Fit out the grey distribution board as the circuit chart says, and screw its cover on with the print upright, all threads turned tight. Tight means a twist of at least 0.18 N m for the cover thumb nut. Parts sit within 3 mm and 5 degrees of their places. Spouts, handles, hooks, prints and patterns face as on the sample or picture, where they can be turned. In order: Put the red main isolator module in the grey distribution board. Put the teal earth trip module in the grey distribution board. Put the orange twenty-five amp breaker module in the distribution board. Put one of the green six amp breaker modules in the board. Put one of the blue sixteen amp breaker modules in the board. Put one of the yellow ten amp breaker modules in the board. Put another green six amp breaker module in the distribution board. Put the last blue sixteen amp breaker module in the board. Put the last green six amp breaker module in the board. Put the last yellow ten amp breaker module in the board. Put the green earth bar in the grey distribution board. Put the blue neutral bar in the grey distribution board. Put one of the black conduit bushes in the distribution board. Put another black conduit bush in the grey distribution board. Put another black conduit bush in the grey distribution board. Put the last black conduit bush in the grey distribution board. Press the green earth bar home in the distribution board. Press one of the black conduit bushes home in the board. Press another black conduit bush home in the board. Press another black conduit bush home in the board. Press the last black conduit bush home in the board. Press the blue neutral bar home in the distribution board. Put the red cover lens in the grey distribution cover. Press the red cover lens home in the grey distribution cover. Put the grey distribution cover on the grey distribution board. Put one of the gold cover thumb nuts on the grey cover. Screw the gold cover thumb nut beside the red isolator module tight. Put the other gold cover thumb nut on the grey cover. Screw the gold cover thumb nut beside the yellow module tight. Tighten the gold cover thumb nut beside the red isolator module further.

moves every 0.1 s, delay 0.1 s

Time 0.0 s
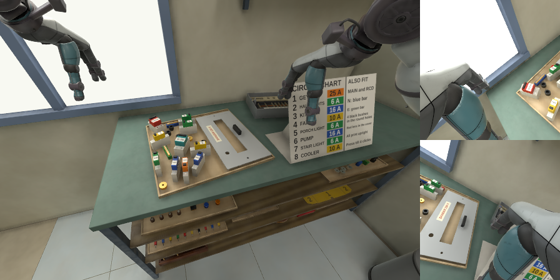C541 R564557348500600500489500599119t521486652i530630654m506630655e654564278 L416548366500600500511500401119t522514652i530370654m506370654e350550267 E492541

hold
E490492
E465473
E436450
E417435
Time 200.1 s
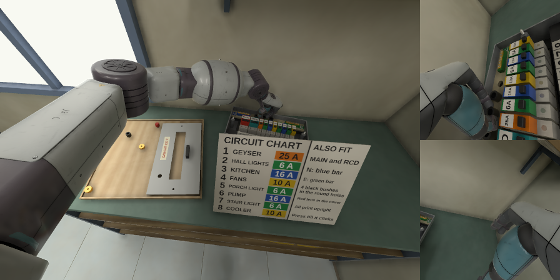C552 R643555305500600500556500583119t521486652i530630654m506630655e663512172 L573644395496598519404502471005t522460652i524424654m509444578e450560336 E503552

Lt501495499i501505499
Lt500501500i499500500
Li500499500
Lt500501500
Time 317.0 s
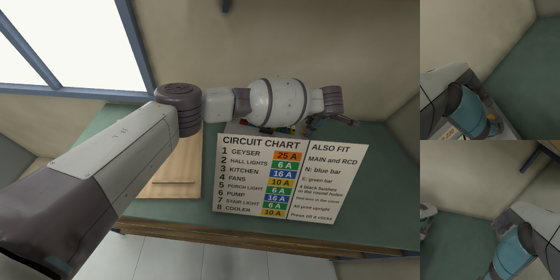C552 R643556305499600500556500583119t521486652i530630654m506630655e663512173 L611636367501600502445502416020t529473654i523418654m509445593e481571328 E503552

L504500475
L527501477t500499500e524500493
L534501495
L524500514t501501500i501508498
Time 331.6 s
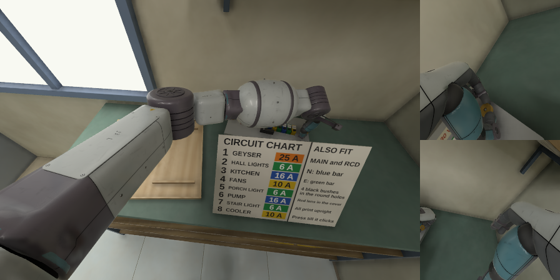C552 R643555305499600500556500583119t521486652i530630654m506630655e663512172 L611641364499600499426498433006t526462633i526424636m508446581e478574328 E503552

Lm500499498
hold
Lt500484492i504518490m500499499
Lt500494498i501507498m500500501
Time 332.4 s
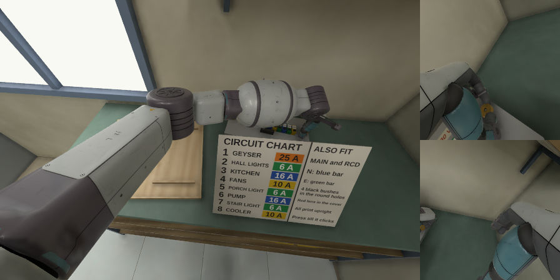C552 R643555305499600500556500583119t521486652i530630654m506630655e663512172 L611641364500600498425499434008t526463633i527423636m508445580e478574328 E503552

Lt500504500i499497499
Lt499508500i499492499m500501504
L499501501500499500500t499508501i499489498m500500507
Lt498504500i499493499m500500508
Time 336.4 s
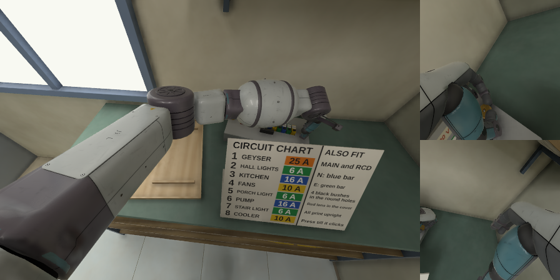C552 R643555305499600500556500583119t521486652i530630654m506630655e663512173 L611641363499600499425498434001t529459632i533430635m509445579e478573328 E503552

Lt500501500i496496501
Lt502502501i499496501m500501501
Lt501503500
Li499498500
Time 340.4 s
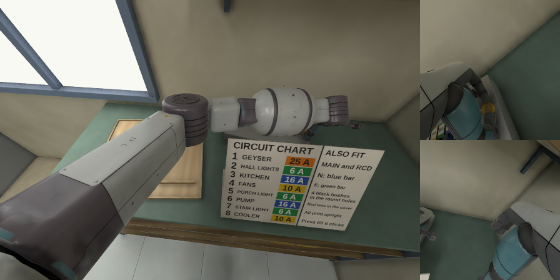C552 R643555305499600500556500583119t521486652i530630654m506630655e663512172 L610642364499600498465498407006t526461632i527424635m509446581e488576324 E503552

L501500500500536499500m500498499
L501500500500527499500e484496505
L501500499500516499500
hold
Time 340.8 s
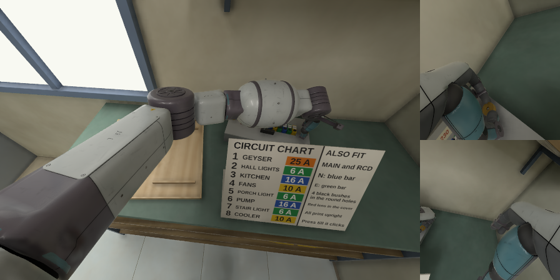C552 R643555305500600500556500583119t521486652i530630654m506630655e664512172 L610641365499600499427498431007t531462633i527423636m509444579e479574328 E503552

hold
Lt499479490i503522488m500500499
Lt500484493i502517491
Lt500494498i500506498m501500500
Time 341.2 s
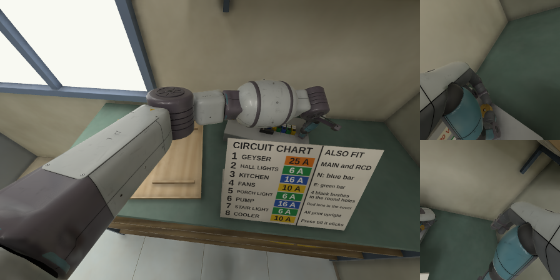C552 R643555305499600500556500583119t521486652i530630654m506630655e663512172 L611642364500600499425499434004t526460632i528426635m509444579e478574328 E503552

Lt501500500i501500500m500500501
Lt501501499i501500499
Lt500501499i501500499
Li500500499
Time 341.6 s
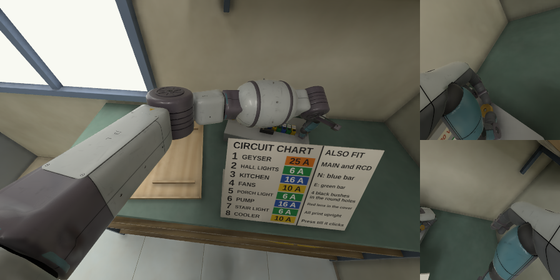C552 R643555305499600500556500583119t521486652i530630654m506630655e663512173 L611641364500600499425499434007t527462633i528424636m509444579e478574328 E503552

Lt500503500i500498499
Lt499508502i499492499m500501504
Lt498511502i498488499m500501508
Lt498506500i498491500m500501509
Lt499501499i499497500m500500507
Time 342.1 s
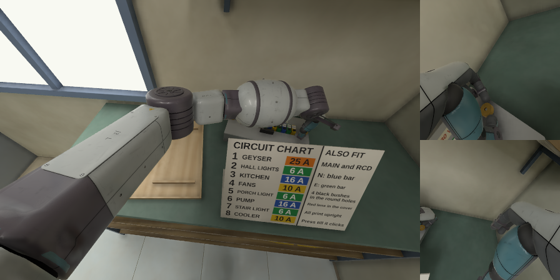C552 R643555305499600500556500583119t521486652i530630654m506630655e663512172 L611641364500600499425499434019t526470634i527416634m509445584e478574328 E503552

Li499501501m500500505
Lt499499500m500500503
Lm500500502
hold
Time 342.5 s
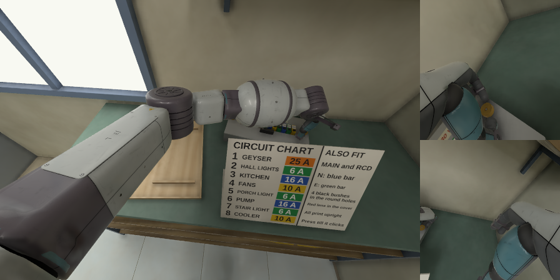C552 R643555305499600500556500583119t521486652i530630654m506630655e663512172 L610641364500600499425499434021t524471633i525413635m509446592e478574328 E503552

hold
L499500501500494500500
L498500501500486500500
L499500499500480500500
L500500499500476500500e514501496
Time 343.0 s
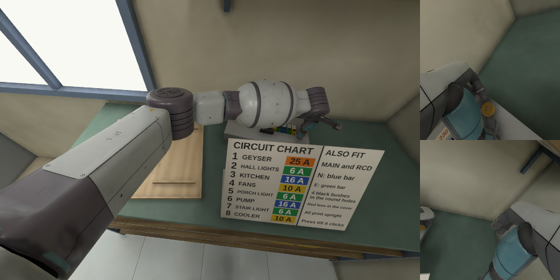C552 R643555305500600500556500583119t521486652i530630654m506630655e663512172 L610641365500600499432499427020t524471633i525413635m509446593e478575328 E503552

L500500499500478500500
L500500499501483501500
L500500499501491501500
hold
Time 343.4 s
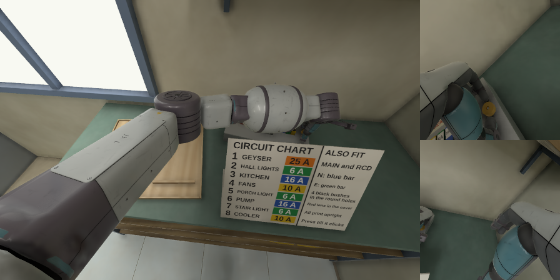C552 R643555305500600500556500583119t521486652i530630654m506630655e663512173 L610641365500600498458499409020t524471633i525413635m509446593e483576326 E503552

hold
hold
Lt500497500i500504500
L501500499t500493500i501507500
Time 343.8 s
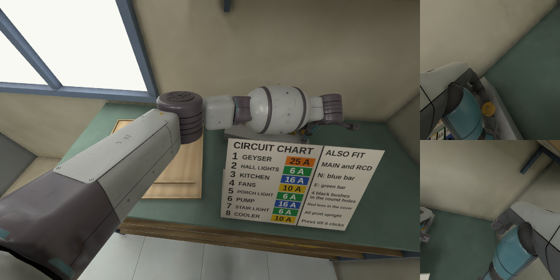C552 R643555305500600500556500583119t521486652i530630654m506630655e663512172 L610641364500600499460499408020t524471633i525413635m509446593e484576326 E503552

Lt500490500i501510500
Lt500491500
Lt500493500i500500499
Lt501503499i501505498
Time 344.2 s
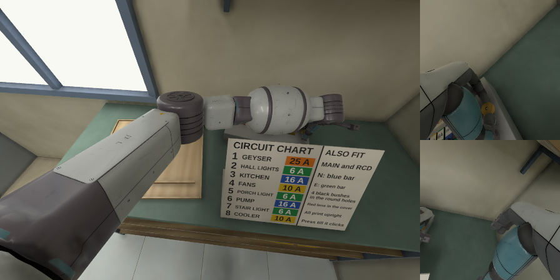C552 R643555305499600500556500583119t521486652i530630654m506630655e663512172 L610641364500600499460499408008t524462634i526421636m509446593e484576325 E503552

Lt501495495i502514494m500500497
Lt502486491i504522489m500501496
Lt502482491i505522488m500500496
Lt502479490i505524487m500500496
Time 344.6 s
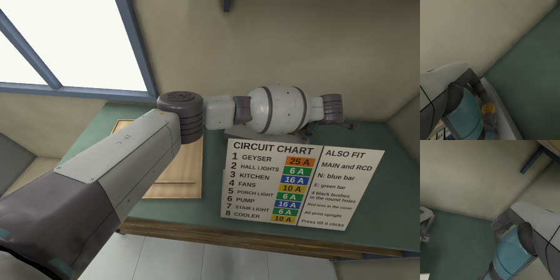C552 R643555305499600500556500583119t521486652i530630654m506630655e663512172 L610641365500600499460499408007t525462632i526423635m509446590e484575325 E503552

Lm500500496
Lm500500496
L500501498499503500500m500500496
L500501498499509500500
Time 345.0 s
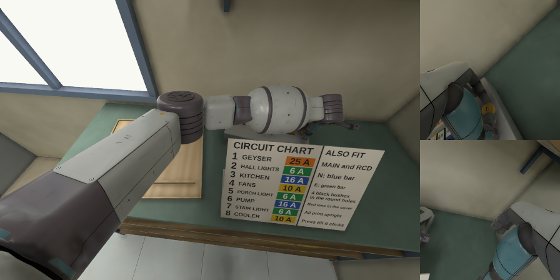C552 R643555305499600500556500583119t521486652i530630654m506630655e663512172 L610641365500600499460499408007t525462632i526423636m509446585e484575325 E503552

L500501498499516500500m500500496
L500501499500523500500e485495506
L501501498500525500500
L501501499500521500500m500498498
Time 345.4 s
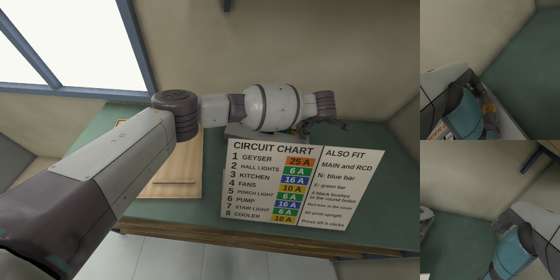C552 R643555305499600500556500583119t521486652i530630654m506630655e663512172 L610641365500600499441499419007t528462632i526423636m509446580e480574327 E503552

L501501498500514499500
L501501498500507499500
hold
Lt495480490
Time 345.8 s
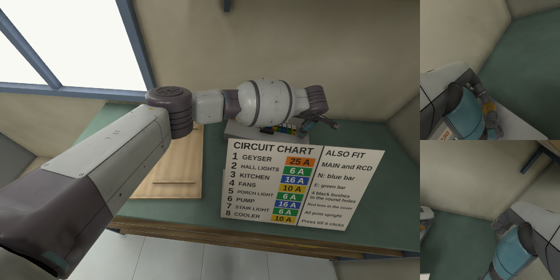C552 R643555305500600500556500583119t521486652i530630654m506630655e663512172 L610641365499600498427499432008t531462632i526423636m509444578e478574328 E503552

hold
Lt497489496i503513494
Lt501500500i500501500
Lt500501500i500499500
hold
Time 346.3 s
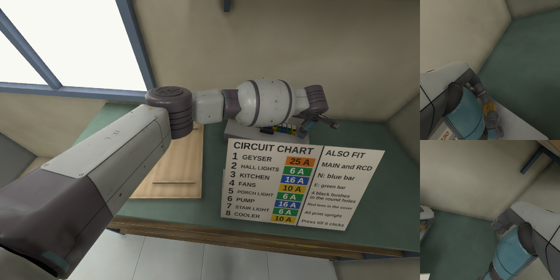C552 R643555305500600500556500583119t521486652i530630654m506630655e663512172 L610641365500600498427499432009t531462633i526422636m509444578e478574328 E503552

Lt499501500
Lt500502500i500500499
L500500499500501500500t500505500i500496499m500500501
Lt497509502i499491499m500501506
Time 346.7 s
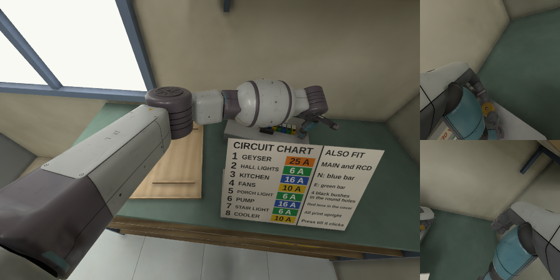C552 R643555305499600500556500583119t521486652i530630654m506630655e663512172 L610641365500600499426499433012t531464632i526420636m509444578e477574328 E503552

Lt495506501i499492499m500502509
Lt495502500i499497499m500502509
Li500501500m500500507
Lt498500500m500500505
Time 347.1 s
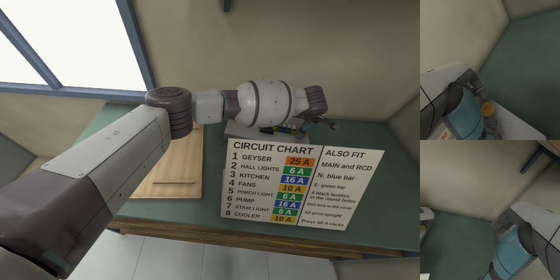C552 R643555305500600500556500583119t521486652i530630654m506630655e663512172 L610641364500600499425499433021t526470633i525412635m509446588e477574328 E503552

Lt499500500
Lm500500502
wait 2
L500497500
L500493500
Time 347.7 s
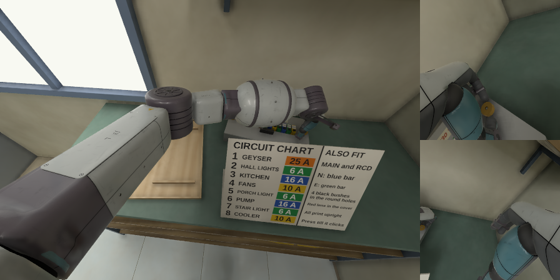C552 R643555305500600500556500583119t521486652i530630654m506630655e663512172 L610641364500600499425499433020t525470633i525413635m509446593e477574328 E503552

L500488500
L499485500
L496486501500499500500
L490489503500498500500e491490505
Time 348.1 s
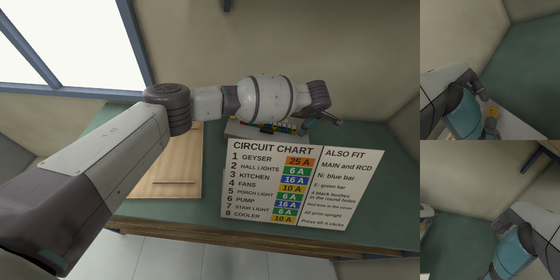C552 R643555305499600500556500583119t521486652i530630654m506630655e663512172 L610636365500600499425499433020t525470633i525413635m509446593e477572329 E503552

L476489507500494500500
L462488511500490500500
L448493516499486500500
L440498518499484500500e452499505
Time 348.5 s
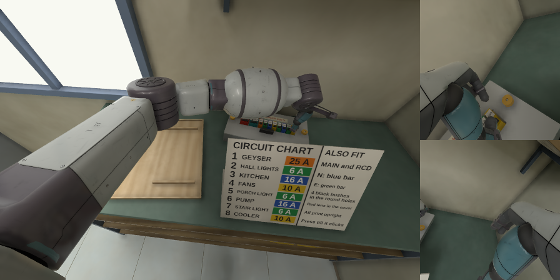C552 R643555305499600500556500583119t521486652i530630654m506630655e663512172 L597631369500600499434500425020t525470633i525413635m509446593e467569332 E503552

L436501520500483501500e451498504
L435500520500483501500e452499501
L435501519499483501500e453500498
L435500520499483501500e454499496
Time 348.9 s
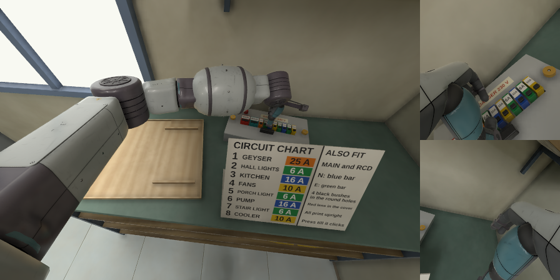C552 R643555305499600500556500583119t521486652i530630654m506630655e663512172 L570631378501600499455499411020t525470633i525413635m509446593e446569334 E503552

L435504519499483501500e457501495
L437507519500483501500e460502493
L445510517500485501500e467503492
L456512514500488501500e474504493
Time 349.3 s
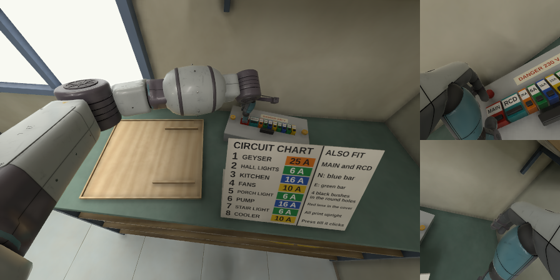C552 R643555305499600500556500583119t521486652i530630654m506630655e663512172 L542633386501600499479499402020t525470633i525413635m509446593e426570332 E503552

L471511509500492501500e484504495
L485507505500496501500
L495502502
hold
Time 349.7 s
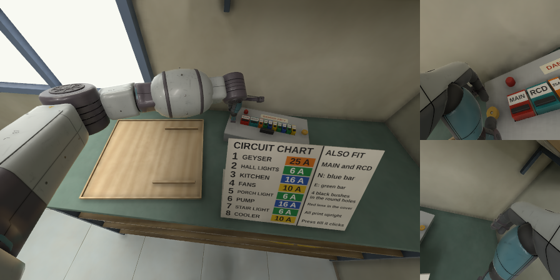C552 R643555305500600500556500583119t521486652i530630654m506630655e663512172 L532636390500600499488499401020t525470633i525413635m509446593e418571329 E503552

hold
hold
L500505500
L501511500
L501512500
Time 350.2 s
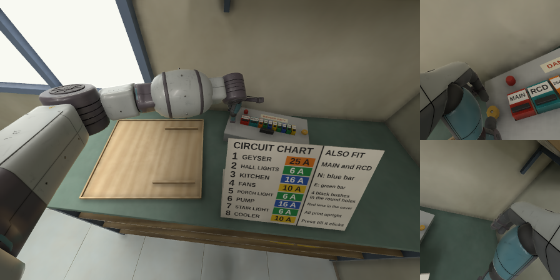C552 R643555305500600500556500583119t521486652i530630654m506630655e663512173 L531637390500600499488499401020t525470633i525413635m509446593e418572329 E503552

L500508500500499500500
L500504499
hold
hold
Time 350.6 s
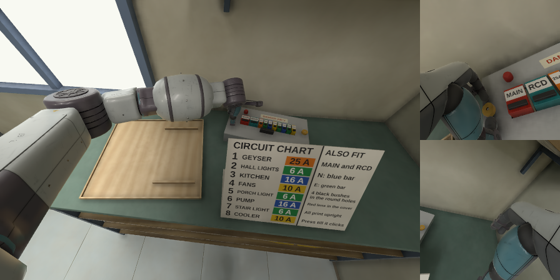C552 R643555305499600500556500583119t521486652i530630654m506630655e663512172 L531641390500600499489499401020t525470633i525413635m509446593e418574328 E503552

hold
Lt500497500i501504500
Lt500493500i501507500
Lt499490500i501509500
Lt500491500
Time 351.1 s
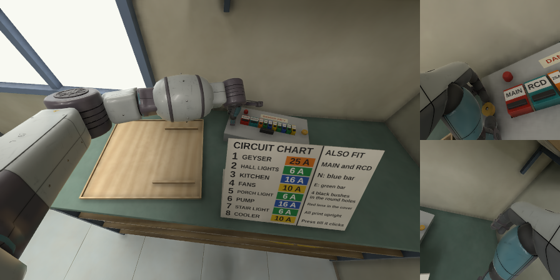C552 R643555305499600500556500583119t521486652i530630654m506630655e663512172 L531641390500600499489499401015t525467633i526417635m509446593e418574329 E503552

Lt500496500i500500499
Lt501498497i502508496m500500498
L500501500t501490493i503517491m500501496
Lt502483490i504523488
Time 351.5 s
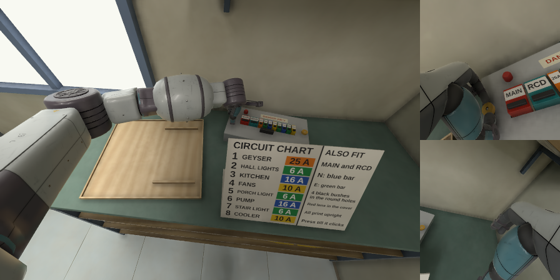C552 R643555305500600500556500583119t521486652i530630654m506630655e663512173 L531641390500600499489499401008t524462633i526420635m509446592e419574329 E503552

Li504520489m500500496
Lt502479490i502523488m500500496
Lt503479490m500500496
Lm500500496
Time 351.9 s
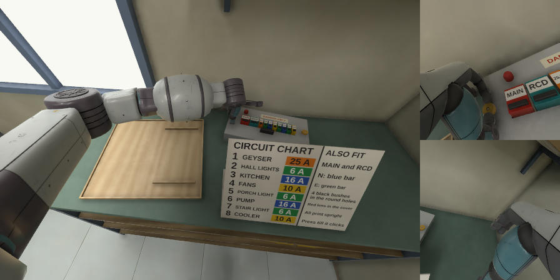C552 R643555305500600500556500583119t521486652i530630654m506630655e664512172 L531641390500600499490499401007t523462632i530423635m509446587e419574328 E503552

L501500498500505500500m500500496
L501500498500511500500
L502500499500519500500i500522487m500499497e487492498
L502500499499526499500
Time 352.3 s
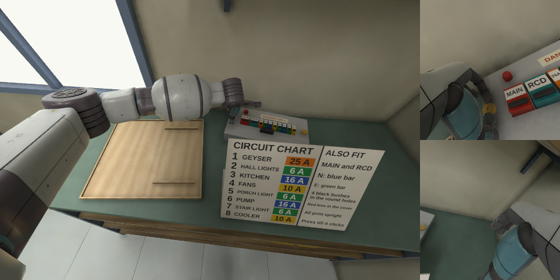C552 R643555305499600500556500583119t521486652i530630654m506630655e663512172 L531641390500600499483499401006t524462633i531424635m509446582e417574328 E503552

L501501499499530499500
L501501499500531499500t504478489m500499498e484490498
L501501499500528499500
L501501499500522499500
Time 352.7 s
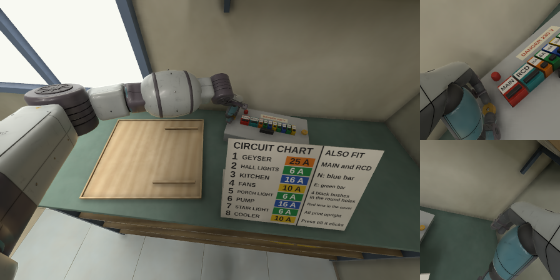C552 R643555305499600500556500583119t521486652i530630654m506630655e664512172 L532641390500600499445499416008t526463633i527423636m509445579e411570328 E503552

L501501498500515500500
L501501498500508500500
hold
hold
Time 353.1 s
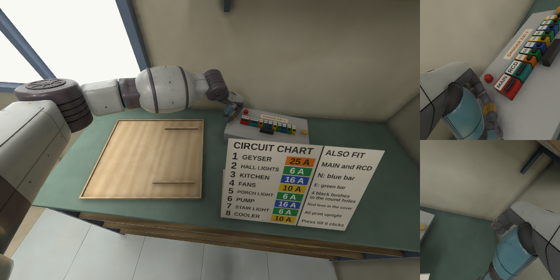C552 R643555305500600500556500583119t521486652i530630654m506630655e663512172 L531641391499600499428499430008t530462633i526423636m509444578e409567328 E503552

Lt498484493i504518491
Lt499494498i501507498
Lt500501500i499500500
Li498499500
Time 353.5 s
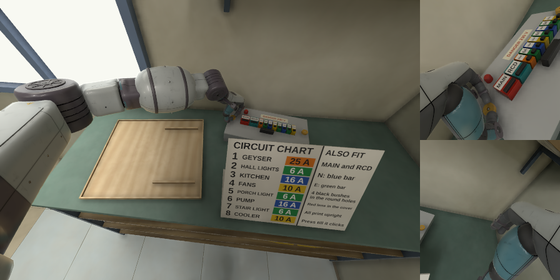C552 R643555305500600500556500583119t521486652i530630654m506630655e663512172 L532641391500600499428499431008t529462633i527423636m509444578e409567328 E503552

Lt500501500
Lt500501500i500499499
Lt501504500i500497499
Lt499508500i499492499m500501504
Lt497507501i499492499m500501507
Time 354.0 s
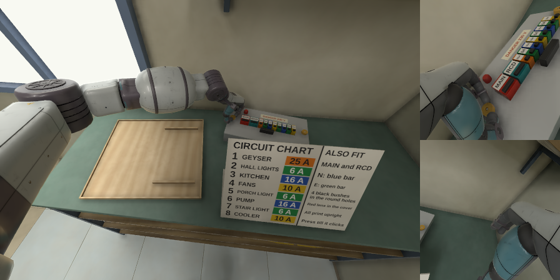C552 R643555305499600500556500583119t521486652i530630654m506630655e663512172 L532641390500600499428499431012t530465633i526420636m509444578e409567328 E503552

Lt495503500i499495500m500500507
Lm500500508
Li500501500m500500507
Li500501500m500500505
